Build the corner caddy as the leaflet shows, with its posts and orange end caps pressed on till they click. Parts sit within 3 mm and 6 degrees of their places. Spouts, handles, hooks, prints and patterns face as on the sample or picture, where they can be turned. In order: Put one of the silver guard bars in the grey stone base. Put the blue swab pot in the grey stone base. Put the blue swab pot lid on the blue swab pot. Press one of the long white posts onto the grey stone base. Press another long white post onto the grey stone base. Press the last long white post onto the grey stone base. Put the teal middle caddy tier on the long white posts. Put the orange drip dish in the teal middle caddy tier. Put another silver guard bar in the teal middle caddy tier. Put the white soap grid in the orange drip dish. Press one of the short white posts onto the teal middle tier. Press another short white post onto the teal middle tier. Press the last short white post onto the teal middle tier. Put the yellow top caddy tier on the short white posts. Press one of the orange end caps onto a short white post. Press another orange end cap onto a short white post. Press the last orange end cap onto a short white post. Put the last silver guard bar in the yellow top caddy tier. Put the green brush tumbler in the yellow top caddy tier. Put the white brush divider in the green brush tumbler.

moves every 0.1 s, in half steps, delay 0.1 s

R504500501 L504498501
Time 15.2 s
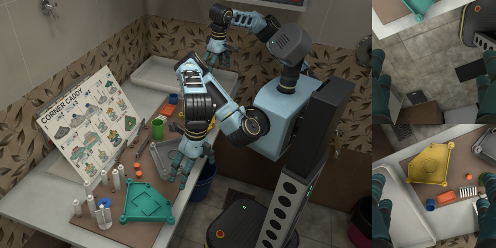C538 R535646526500600500435500424112t519434631i519566631m481566631r481434631e592618569 L512659397500600500565500576112t519566631i519434631m481434631r481566631e510618472

B500504502
B501513508
R501498496 B502526516
B503538523
B504546528
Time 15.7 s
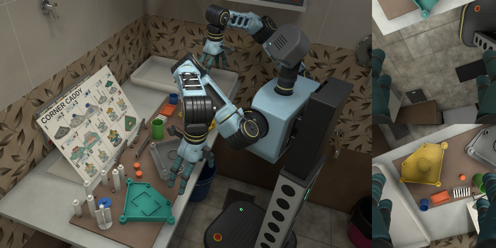C538 R529646519500600500437500422112t519434631i519566631m481566631r481434631e586618564 L511658390500600499563501578112t519566631i519434631m481434631r481566631e506618465

B504551531
B503552532
L506498500 B503550530
B503543526
B502534521
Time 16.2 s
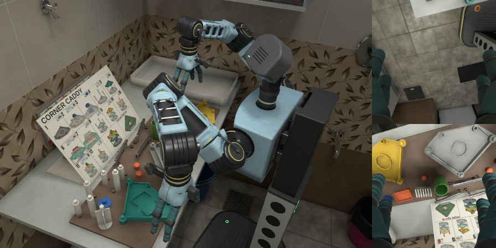C538 R505646488500600500447501415112t519434631i519566631m481566631r481434631e558618541 L501659357500600500554500584112t519566631i519434631m481434631r481566631e490618434

B501522514
B501510506
hold
hold
hold
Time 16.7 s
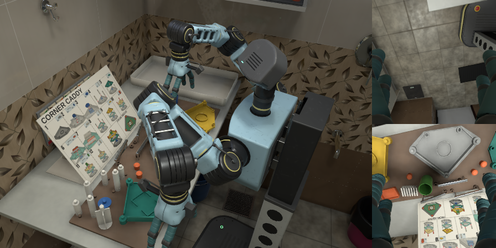C538 R499646480500600500450500414112t519434631i519566631m481566631r481434631e548618532 L501658349500600500551500586112t519566631i519434631m481434631r481566631e485618422

hold
hold
hold
hold
hold
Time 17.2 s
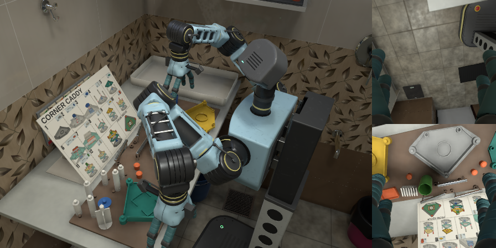C538 R499646479500600500450501414112t519434631i519566631m481566631r481434631e548618532 L500659348500600500551500586112t519566631i519434631m481434631r481566631e484618421

hold
hold
R501506511t500504500i500496500m500496500r500504500e508496507 Lt500495500i500505500m500505500r500495500
R500514525t500512500i500488500m500488500r500512500e518492516 Lt500488500i500512500m500512500r500488500
R499526548e530488531 Lt500488500i500512500m500512500r500488500
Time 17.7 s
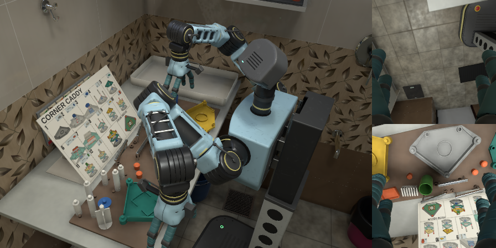C538 R499646480500600500450500414112t519436631i519564631m481564631r481436631e548618532 L500659348500600500551500586111t519564631i519436631m481436631r481564631e484618421

R499538569t500511500i500489500m500489500r500511500e539488542 Lt500489500i500511500m500511500r500489500
R497550587t500511499i500490499m500490499r500510499e550488547 Lt500489500i500511500m500511500r500489500
R495560601t500511500i500489500m500489500r500511500e554488547 Lt500489500i500511500m500511500r500489500
R494564611t500511500i500489500m500489500r500511500e551498550 Lt500489500i500511500m500511500r500489500
R493566615t500512500i500488500m500488500r500512500e539516555 Lt500489500i500511500m500511500r500489500
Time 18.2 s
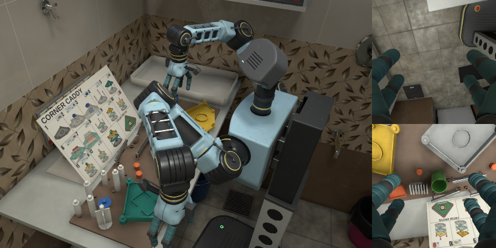C538 R498657497500600500450500414076t519455631i519547631m481547631r481453631e557615541 L500659348500600500551500586076t519545631i519453631m481453631r481547631e484618421

R492568617t500512500i500489500m500489500r500511500e530532558 Lt500489500i500511500m500511500r500489500
R492570617t500505500i500489500m500489500r500511500e526540557 Lt500488500i500511500m500511500r500489500
R494572618t500505500i500495500m500495500r500505500 Lt500488500i500512500m500512500r500488500
R494570618t500501500i500499500m500499500r500501500 Lt500488500i500512500m500512500r500488500
R494570618t500506499i500494499m500494499r500506499 Lt500494500i500512500m500512500r500488500
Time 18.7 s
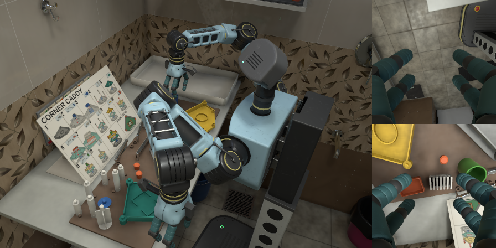C538 R495673523500600499450500414051t519467631i519534631m481534631r481466631e565622553 L500659348500600500551500586043t519528631i519468632m481468632r481532632e484618421

R492570617t500501500i500499500m500499500r500501500 Lt500494500i500506500m500506500r500494500
R492570617t500505499i500492499m500492499r500508499 Li500506500m500506500r500494500
R493570615t500499500i500501500m500501500r500499500 Lt500494498i500507498m500507498r500493498
R491568615i500501500m500501500r500499500 Lt500499499i500502499m500502499r500498499
R492568611i500502500m500502500r500498500 Li500501500m500501500r500499500
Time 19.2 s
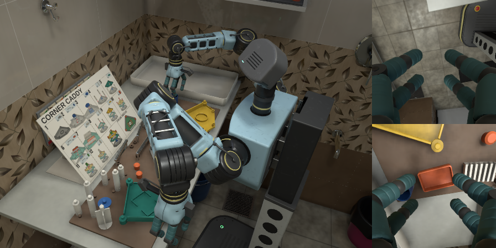C538 R493688549501600499450500414044t519470631i519530631m481530631r481470631e569632562 L500659349500600500551500586023t519519631i519480631m481480631r481520631e484618421

R493562601 Lt500502501
R493558586
R497546562
R497534541
R500518521
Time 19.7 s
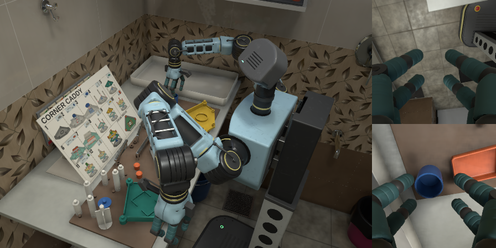C538 R492701569501600499450500414047t519469631i519531631m481531631r481469631e568640566 L500659349500600500551500586025t519521631i519479631m481479631r481521631e484618421

hold
hold
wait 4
R503498499 L504498499
hold
hold
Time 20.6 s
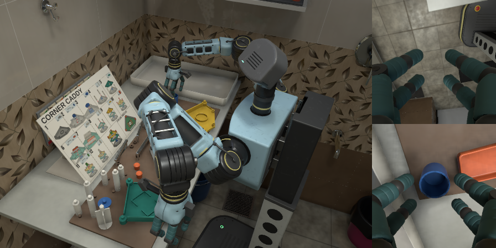C538 R492703570500600500450500414047t519469631i519531631m481531631r481469631e568641566 L500659349500600500551500586025t519521631i519479631m481479631r481521631e484618421

hold
L493496508500502506500
L480488517500504515500
L459478535497510528500
L441466553495514541500
